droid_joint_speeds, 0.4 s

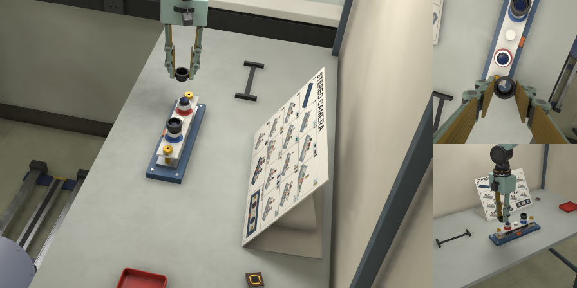R joints -35 37 110 2 33 113, 621 419 975, 0 2 -100, -98 -18 0, 41. Torso joints 165. Base. Camera 889 -829 1851, -9 74 -67, 98 19 8

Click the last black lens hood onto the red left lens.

[0.15, 0.04, 0.06, 0.00, -0.10, -0.15, 0.82, 0.000, 0.000, 0.000, 0.000]
